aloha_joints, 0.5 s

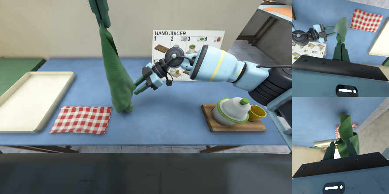R joints 109 27 -88 92 -57 52 -55, 489 47 149, -20 76 -62, -97 -25 1, 35. L joints 150 22 -85 82 119 -110 -118, 472 101 414, 0 0 -100, 7 100 0, 2. Torso joints 400. Base. Head 0 54. Camera 190 0 495, 59 0 -81, 0 -100 0
[2.610, 0.388, -1.484, 1.430, 2.071, -1.917, -2.060, 0.02, 1.907, 0.469, -1.534, 1.598, -0.996, 0.910, -0.953, 0.31, 0.400, 0.000, 0.000, 0.000, 0.001, 0.942]

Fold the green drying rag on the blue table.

[2.610, 0.388, -1.483, 1.430, 2.071, -1.917, -2.062, 0.00, 1.908, 0.469, -1.534, 1.599, -0.997, 0.909, -0.951, 0.00, 0.400, 0.000, 0.000, 0.000, -0.001, 0.941]
